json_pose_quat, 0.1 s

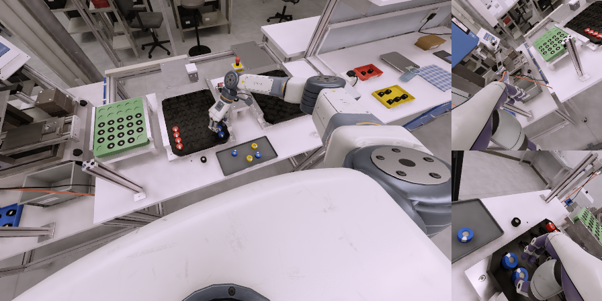R 543 -181 934, 1 0 -100, -33 94 -1, 32, tips 15 26 124, 24 73 125, 6 73 125, -10 41 65, -21 40 58. L 163 495 1257, 0 0 -100, -100 0 0, 96, tips 15 12 123, 21 -106 124, 4 -106 125, -13 -107 122, -28 -104 102. Base. Head -23 62. Camera 109 -26 1537, 44 -19 -88, -39 -92 0
{"right": {"position": [0.543, -0.181, 0.934], "rotation": [0.002, -0.169, 0.986, -0.003], "gripper": 0.032, "thumb": [0.015, 0.026, 0.124], "index": [0.024, 0.073, 0.125], "middle": [0.006, 0.073, 0.125], "ring": [-0.010, 0.041, 0.065], "little": [-0.021, 0.040, 0.058]}, "left": {"position": [0.163, 0.495, 1.257], "rotation": [0.000, -0.707, 0.707, 0.000], "gripper": 0.096, "thumb": [0.015, 0.012, 0.123], "index": [0.021, -0.106, 0.124], "middle": [0.004, -0.106, 0.125], "ring": [-0.013, -0.107, 0.122], "little": [-0.028, -0.104, 0.102]}, "base": [0.000, 0.000, 0.000], "head": [-0.404, 1.078]}

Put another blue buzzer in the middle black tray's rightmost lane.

{"right": {"position": [0.520, -0.184, 0.938], "rotation": [-0.001, -0.357, 0.934, 0.000], "gripper": 0.030, "thumb": [0.015, 0.025, 0.124], "index": [0.024, 0.072, 0.125], "middle": [0.006, 0.072, 0.124], "ring": [-0.010, 0.040, 0.065], "little": [-0.021, 0.039, 0.059]}, "head": [-0.401, 1.077]}
